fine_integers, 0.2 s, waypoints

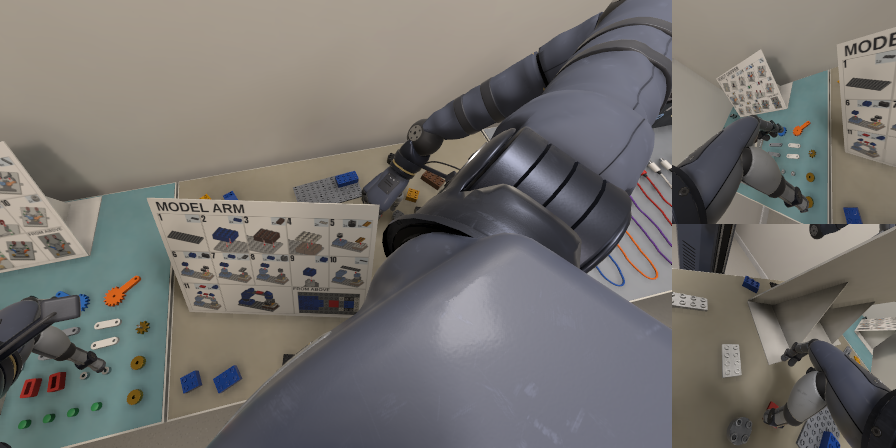R 253 -376 72, 1 0 -100, 10 100 0, 78, tips 15 0 124, 24 94 125, 6 93 125, -9 40 66, -22 39 60. L 404 178 249, 0 0 -100, -100 0 0, 96, tips 15 12 123, 21 -106 124, 4 -106 125, -13 -107 122, -28 -104 102. Base. Head -46 62. Camera 95 -47 687, 33 -34 -88, -72 -69 0
25298,-37604,7243,1561,31288,45,7788,1482,28,12437,2379,9362,12548,642,9269,12475,-946,3994,6556,-2157,3901,5985,40375,17750,24912,22209,-22208,-15,9600,1507,1201,12308,2108,-10568,12423,398,-10621,12529,-1253,-10690,12154,-2813,-10438,10222,0,0,0,-8106,10791

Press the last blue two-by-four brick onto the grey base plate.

20111,-38827,6730,-899,31318,57,7818,1458,-3,12433,2398,9348,12480,639,9288,12476,-949,3987,6552,-2144,3902,5996,40378,17743,24908,22210,-22209,-12,9600,1507,1201,12308,2109,-10568,12423,398,-10621,12529,-1253,-10690,12154,-2813,-10438,10221,7,0,4,-8099,10791
